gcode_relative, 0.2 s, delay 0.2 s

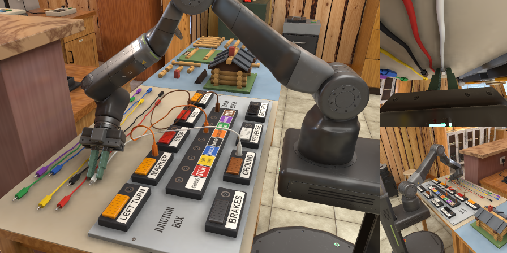R 629 255 15, -11 76 -64, -99 -14 0, 13. Base. Camera 181 868 532, 26 -85 -46, -95 -30 0

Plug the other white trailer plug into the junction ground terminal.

G91 G1 X-3.7 Y-3.7 Z32.1 A-3.1 B-2.2 C0.3 S0.0
